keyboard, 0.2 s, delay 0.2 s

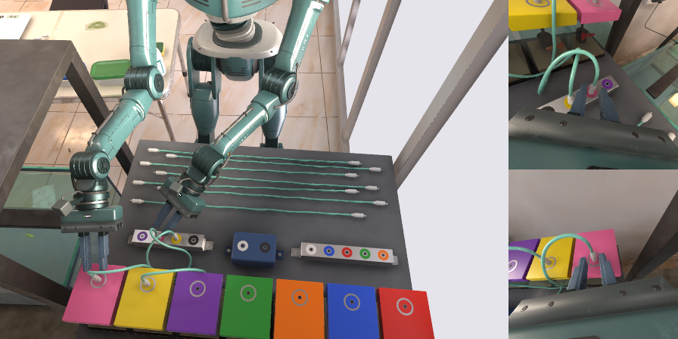R -341 718 216, 3 56 -83, -100 -1 -4, 22. L -240 813 339, -58 56 -59, -71 0 70, 22. Base. Camera 881, -1 85 53, 100 1 0

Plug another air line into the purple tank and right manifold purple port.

R> d8 r11 w27 i4 q5 j5 L> d10 r39 w7 i2 e2 l4
